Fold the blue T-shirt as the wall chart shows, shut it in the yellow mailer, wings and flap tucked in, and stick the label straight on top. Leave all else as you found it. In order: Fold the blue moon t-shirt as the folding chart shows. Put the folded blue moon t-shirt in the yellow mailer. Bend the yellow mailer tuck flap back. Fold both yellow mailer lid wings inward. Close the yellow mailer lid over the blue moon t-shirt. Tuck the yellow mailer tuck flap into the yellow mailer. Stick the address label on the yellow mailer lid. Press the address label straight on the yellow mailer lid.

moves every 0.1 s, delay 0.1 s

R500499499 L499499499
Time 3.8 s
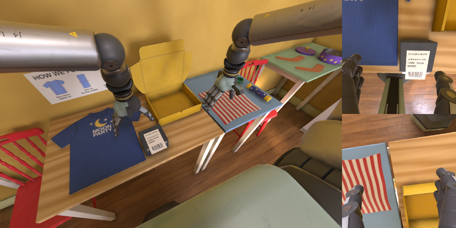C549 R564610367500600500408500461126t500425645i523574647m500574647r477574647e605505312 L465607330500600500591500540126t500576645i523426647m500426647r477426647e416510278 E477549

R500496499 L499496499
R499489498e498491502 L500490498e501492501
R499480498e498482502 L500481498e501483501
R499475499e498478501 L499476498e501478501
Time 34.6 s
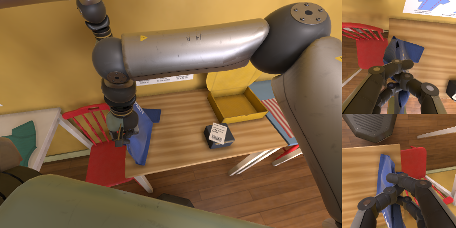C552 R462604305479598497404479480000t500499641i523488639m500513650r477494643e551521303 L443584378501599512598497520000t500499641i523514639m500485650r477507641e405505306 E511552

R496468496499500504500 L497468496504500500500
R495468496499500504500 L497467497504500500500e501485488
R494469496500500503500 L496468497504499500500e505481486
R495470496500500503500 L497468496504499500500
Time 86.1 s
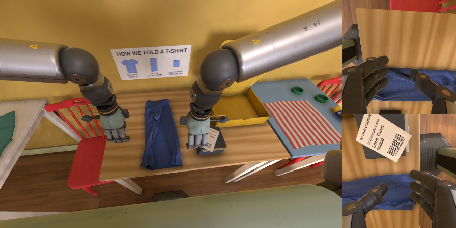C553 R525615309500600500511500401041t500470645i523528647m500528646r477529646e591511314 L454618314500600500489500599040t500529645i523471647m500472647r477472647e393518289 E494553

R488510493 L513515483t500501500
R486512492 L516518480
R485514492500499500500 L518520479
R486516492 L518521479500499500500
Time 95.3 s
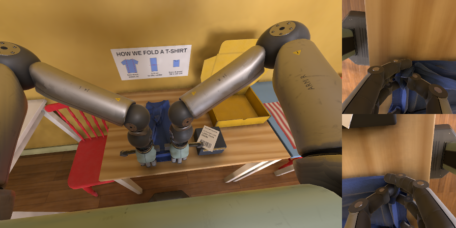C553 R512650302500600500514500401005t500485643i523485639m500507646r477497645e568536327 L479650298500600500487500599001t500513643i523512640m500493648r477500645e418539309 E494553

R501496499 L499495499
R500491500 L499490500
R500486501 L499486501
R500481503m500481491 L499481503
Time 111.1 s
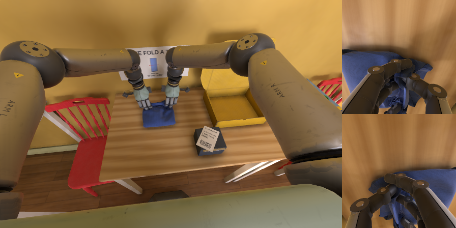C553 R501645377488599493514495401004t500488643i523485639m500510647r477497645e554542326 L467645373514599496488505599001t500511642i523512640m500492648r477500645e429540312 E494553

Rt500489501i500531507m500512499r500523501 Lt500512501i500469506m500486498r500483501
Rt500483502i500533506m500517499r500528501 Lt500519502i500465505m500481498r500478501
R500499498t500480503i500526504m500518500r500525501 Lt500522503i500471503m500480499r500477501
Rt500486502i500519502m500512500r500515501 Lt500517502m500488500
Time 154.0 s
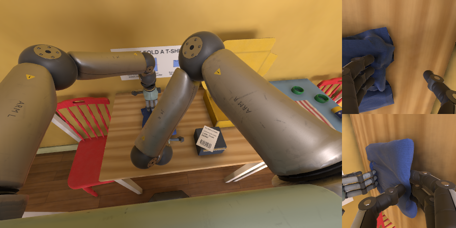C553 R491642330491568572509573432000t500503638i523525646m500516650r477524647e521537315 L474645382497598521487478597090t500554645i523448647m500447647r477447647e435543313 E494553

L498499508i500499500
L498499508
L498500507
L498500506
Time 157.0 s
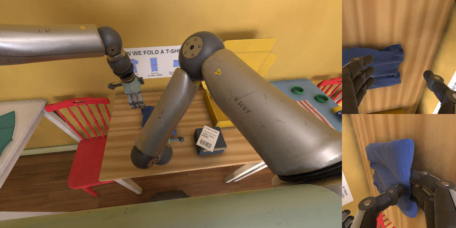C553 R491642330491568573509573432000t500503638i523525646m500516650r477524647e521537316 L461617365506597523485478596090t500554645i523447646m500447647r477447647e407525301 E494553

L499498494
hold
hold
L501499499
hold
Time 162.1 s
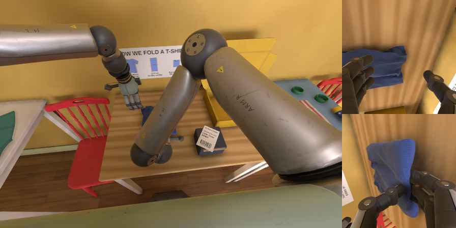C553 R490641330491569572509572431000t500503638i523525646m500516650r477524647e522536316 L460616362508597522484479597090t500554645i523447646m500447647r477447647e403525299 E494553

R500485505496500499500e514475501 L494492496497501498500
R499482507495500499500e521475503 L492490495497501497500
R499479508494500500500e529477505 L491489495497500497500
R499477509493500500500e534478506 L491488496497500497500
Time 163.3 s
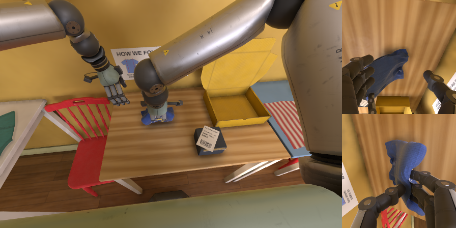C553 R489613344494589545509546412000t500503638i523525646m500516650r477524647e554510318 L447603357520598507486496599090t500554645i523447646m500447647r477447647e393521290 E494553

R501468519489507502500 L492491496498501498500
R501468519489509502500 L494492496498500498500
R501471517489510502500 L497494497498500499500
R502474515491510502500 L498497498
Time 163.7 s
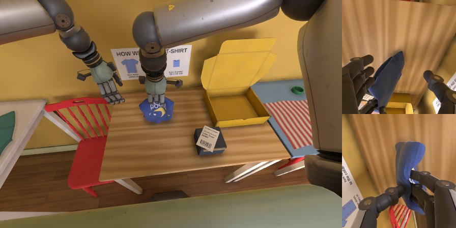C553 R489600353496595530498530405000t500503638i523525646m500516650r477524647e560507316 L444599356524597504486499599090t500554645i523447646m500447647r477447647e391520288 E494553

R502478512493510502500
R503482509494510502500e493495497 L501499499500500500500
R503487506495510502500e493492495
R504489504497510501500e493492494
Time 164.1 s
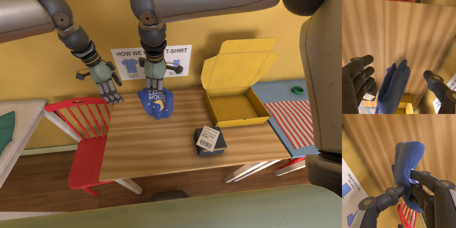C553 R489591357497598519482518403000t500503638i523525646m500516650r477524647e559504315 L444599356524597503487500599090t500554645i523447646m500447647r477447647e391520288 E494553

R505490503497510501500e495495496 Le503497501
R506490503497511502500
R507490504497511502500 L501498499
R508491504497512502500e498497498
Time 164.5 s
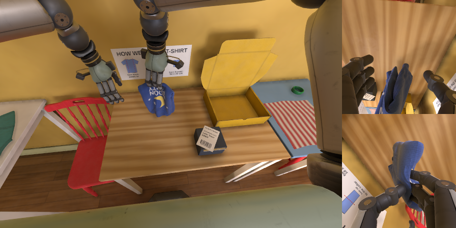C553 R491587359498599515466513407000t500503638i523525646m500516650r477524647e558501313 L444599356524597503487500599090t500554645i523447646m500447647r477447647e392519288 E494553

R508492503497512501500e498494496
R508492502498512501500e499497498
R509492502497513502500e502500500
R511492502497513502500e504501501
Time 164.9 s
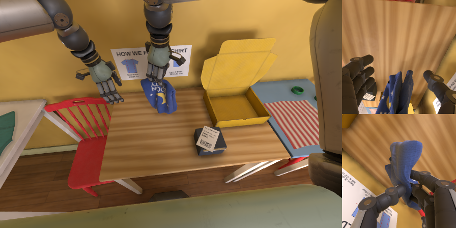C553 R495584361498599510447507416000t500503638i523525646m500516650r477524647e559500312 L444599356524597503487500599090t500554645i523447646m500447647r477447647e391519288 E494553

R512493502497513502500e503498499
R512493502497514502500e502496497
R512493502497515502500e504498498
R513494502497515502500
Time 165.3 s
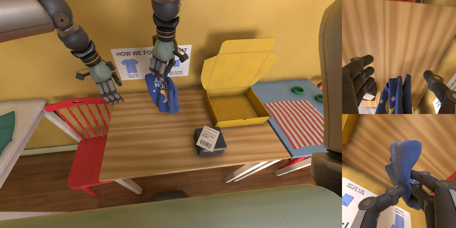C553 R499581363497600507432503427000t500503638i523525646m500516650r477524647e560498311 L443599356524597503487500599090t500554645i523447646m500447647r477447647e391519287 E494553

R514495502497515502500
R515496501497515502500e507500500
R515496501497516502500e507497498
R515495500497516502500e508499499
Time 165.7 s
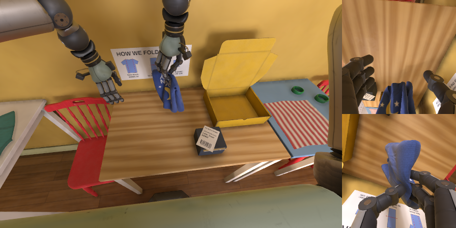C553 R504579364495600503417498444000t500503638i523525646m500516650r477524647e564498311 L443599356524597503487500599090t500554645i523447646m500447647r477447647e391519287 E494553

R516496500497516502500
R516497501497517502500
R515498501497516502500e508501500
R514498500497514501500e507498497
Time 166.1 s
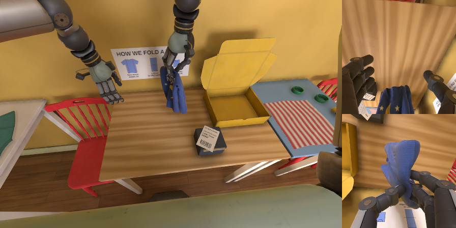C553 R511578365492600500406493467000t500504638i523525646m500516650r477524647e570498311 L443599356524597503487500599090t500554645i523447646m500447647r477447647e391519288 E494553

R512498499498512501500e506499499
R510499499498509501500e506502501
R507499499499506501500e504503501
R505499499499505501500
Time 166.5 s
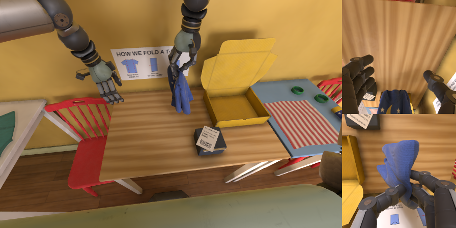C553 R515578365491600498402491483000t500504638i523525646m500516650r477524647e574498310 L443599356524597503487500599090t500554645i523447646m500447647r477447647e391519288 E494553

R503499499
hold
hold
hold
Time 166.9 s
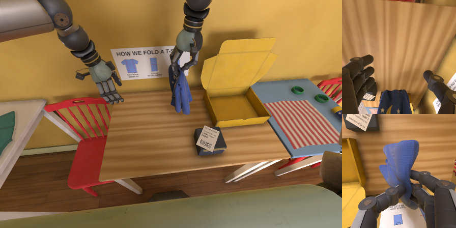C553 R516578365490599498401490487000t500504638i523525646m500516650r477524647e575498310 L443599356524597503487500599090t500554645i523447646m500447647r477447647e391519287 E494553

hold
hold
hold
hold
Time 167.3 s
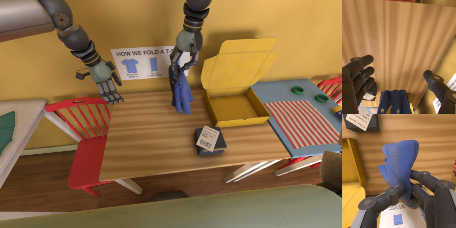C553 R516578365490599498401490487000t500504638i523525646m500516650r477524647e575498310 L443599356524597503487500599090t500554645i523447646m500447647r477447647e391519287 E494553

hold
hold
hold
hold
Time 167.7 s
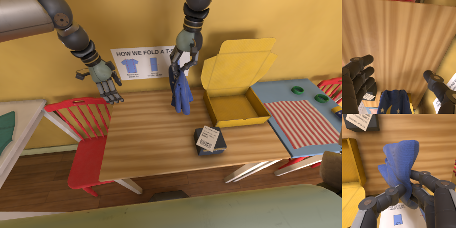C553 R516578365490599498401490487000t500504638i523525646m500516650r477524647e575498310 L443599356524597503487500599090t500554645i523447646m500447647r477447647e391519288 E494553

hold
hold
hold
hold
hold
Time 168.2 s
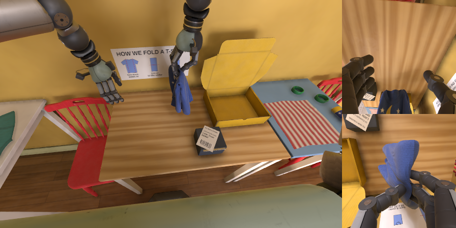C553 R516578365490599498401490487000t500504638i523525646m500516650r477524647e575498310 L443599356524597503487500599090t500554645i523447646m500447647r477447647e391519288 E494553

R502500499
R505502500
R508504500
R510504500
R513505501
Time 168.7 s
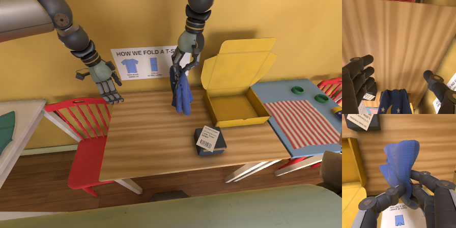C553 R518579366490599498401490487000t500504638i523525646m500516650r477524647e577499310 L443599356524597503487500599090t500554645i523447646m500447647r477447647e391519288 E494553

R515507501
R518509502
R520509503
R521509502
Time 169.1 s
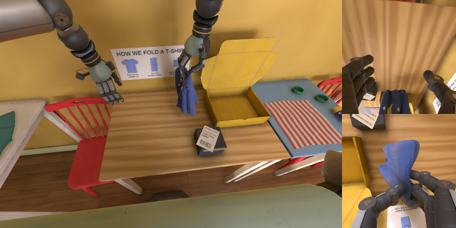C553 R526583367490599498401490487000t500504638i523525646m500516650r477524647e582501310 L443599356524597503487500599090t500554645i523447646m500447647r477447647e391519287 E494553

R522509502501500501500
R522509502
R523508503500500501500
R523508503e510504499
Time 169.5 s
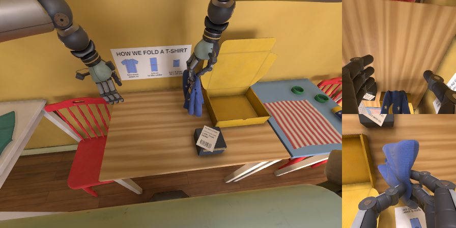C553 R534587369489599499402489487000t500504638i523525646m500516650r477524647e588503310 L443599356524597503487500599090t500554645i523447646m500447647r477447647e391519288 E494553

R523507502500501501500e511504498
R523506502500500502500e512505498
R523506502500500502500
R524505502500500503500
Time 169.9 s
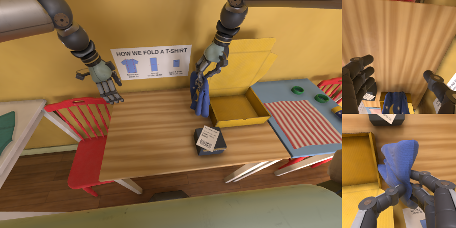C553 R544591370487599498402486487000t500504638i523525646m500516650r477524647e595505308 L443599356524597503487500599090t500554645i523447646m500447647r477447647e391519287 E494553

R524505502500500503500
R524505502500500503500
R524505502499500503500
R524505503499500503500e513514500
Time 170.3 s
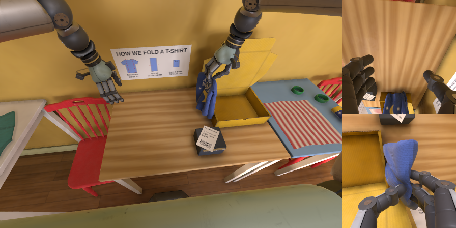C553 R555593372482598497403482487000t500504638i523525646m500516650r477524647e602508306 L443599356524597503487500599090t500554645i523447646m500447647r477447647e391519287 E494553

R523505503500500503500
R523506502500500503500
R523507502500500503500
R522508502500501503500
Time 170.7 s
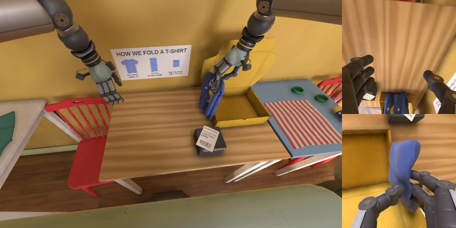C553 R566597374477597497404476487000t500504638i523525646m500516650r477524647e609514305 L443599356524597503487500599090t500554645i523447646m500447647r477447647e391519287 E494553

R521508502500500503500
R521509502500500503500
R521510502500500503500e507514501
R521511502501500503500
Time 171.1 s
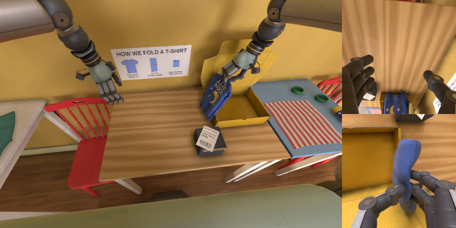C553 R574601375472596496405472487000t500504638i523525646m500516650r477524647e612517304 L443599356524597503487500599090t500554645i523447646m500447647r477447647e391519288 E494553

R521511502501500502500
R520512501500501502500
R519512501500501503500
R519513501501500503500e504517504
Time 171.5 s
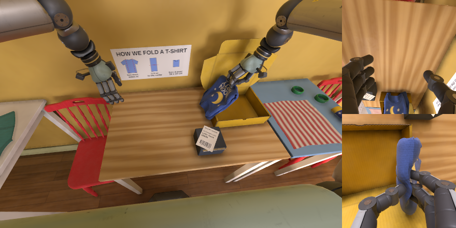C553 R583606377468595496406468488000t500504638i523525646m500516650r477524647e616522304 L443599356524597503487500599090t500554645i523447646m500447647r477447647e391519288 E494553

R519513502501500502500
R517513501501500502500
R514510501
R511508500500501501500
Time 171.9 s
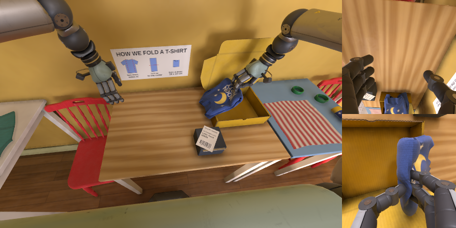C553 R591612378465594497407465487000t500504638i523525646m500516650r477524647e618528304 L443599356524597503487500599090t500554645i523447646m500447647r477447647e391519287 E494553

R507506500500501501500
R505504500501500501500
R504503499
hold
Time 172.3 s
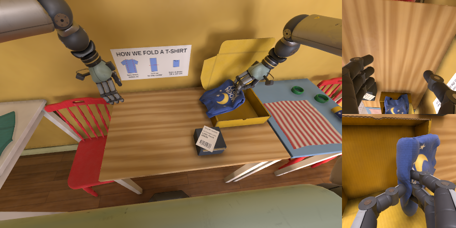C553 R595616378463593498408463487000t500504638i523525646m500516650r477524647e618530304 L443599356524597503487500599090t500554645i523447646m500447647r477447647e391519287 E494553

hold
hold
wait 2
R498498499
hold
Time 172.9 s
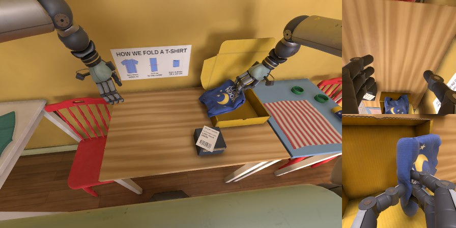C553 R595616378463593498408463488000t500504638i523525646m500516650r477524647e618530304 L443599356524597503487500599090t500554645i523447646m500447647r477447647e391519288 E494553

hold
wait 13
R500501499
R502503499
R504505499
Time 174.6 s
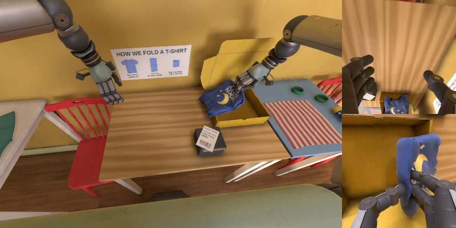C553 R595616379463593498408463488000t500504638i523525646m500516650r477524647e618530304 L443599356524597503487500599090t500554645i523447646m500447647r477447647e391519288 E494553

R506506499501501501500
R509508500e501511502
R511510500502500500500e499515504
R511511500
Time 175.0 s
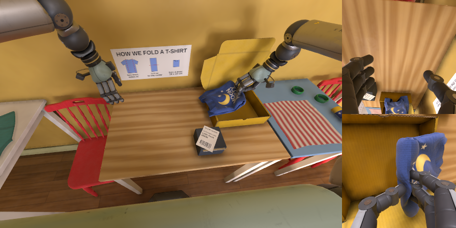C553 R598619379462593499408462488000t500504638i523525646m500516650r477524647e619534305 L443599356524597503487500599090t500554645i523447646m500447647r477447647e391519288 E494553

R512510500501501500500
R512509500502501500500
R512509500502501500500
R512509500502501500500
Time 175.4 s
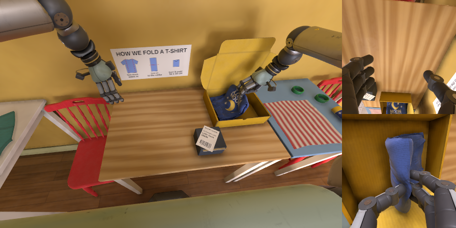C553 R604624380462593501408463488000t500504638i523525646m500516650r477524647e620537304 L443599356524597503487500599090t500554645i523447646m500447647r477447647e391519287 E494553

R512509500
R513508501502501499500
R513507501e497511505
R514507500502500499500
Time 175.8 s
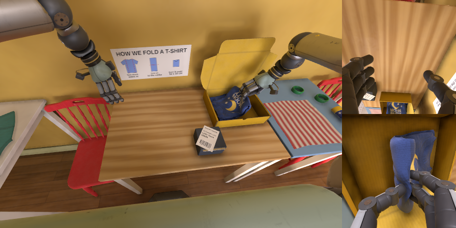C553 R610629381463593504408463488000t500504638i523525646m500516650r477524647e620541305 L443599356524597503487500599090t500554645i523447646m500447647r477447647e391519287 E494553

R513507500
R511505500502501499500
R509504499
R507502499
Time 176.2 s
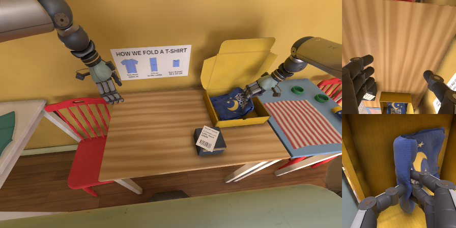C553 R615632382463593506407464487000t500504638i523525646m500516650r477524647e620543305 L443599356524597503487500599090t500554645i523447646m500447647r477447647e391519287 E494553

R504501499
R501500499
hold
hold
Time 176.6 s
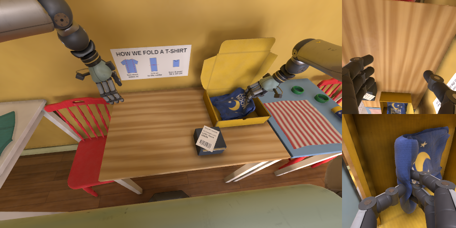C553 R617633382464593507407465488000t500504638i523525646m500516650r477524647e620544306 L443599356524597503487500599090t500554645i523447646m500447647r477447647e391519287 E494553

hold
Rt500474508i500492500m500500495r500492499
Rt500465508i500495500m500504494r500496499
Rt500457508i500500501m500509494r500500499
Rt500467503i500507500m500514498r500507500
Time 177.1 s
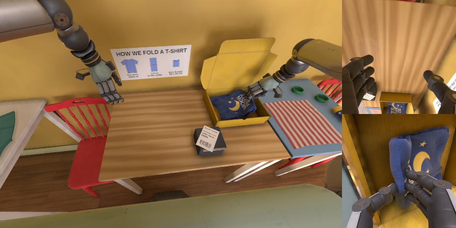C553 R617633382464593507407465488023t500478645i523520647m500518645r477520646e620544306 L443599356524597503487500599090t500554645i523447646m500447647r477447647e391519287 E494553

Rt500486500i500510500m500513501r500510500
Ri500510499m500510502r500510500
Rt500502499i500507500r500507500
hold
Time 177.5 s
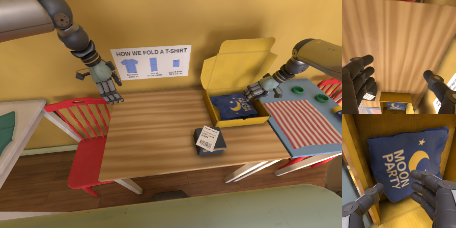C553 R617633382464593507407465488050t500464645i523530646m500531646r477530646e620544306 L443599356524597503487500599090t500554645i523447646m500447647r477447647e391519288 E494553

hold
Rt500501500
hold
R500498499501500499500
hold
R500498498500500499500
